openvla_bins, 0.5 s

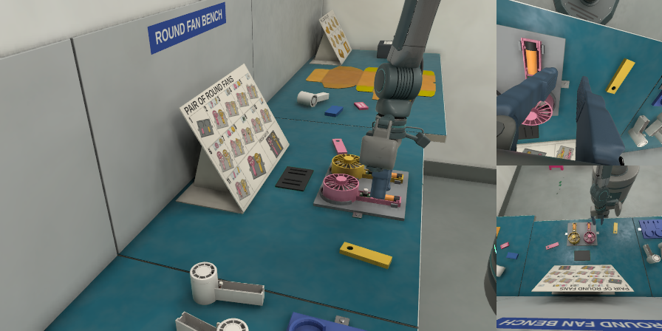R 294 61 970, -6 95 31, -45 25 -86, 37. Base. Camera 594, -3 -89 -46

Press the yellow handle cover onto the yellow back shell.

92 176 68 138 140 127 105 128 128 128
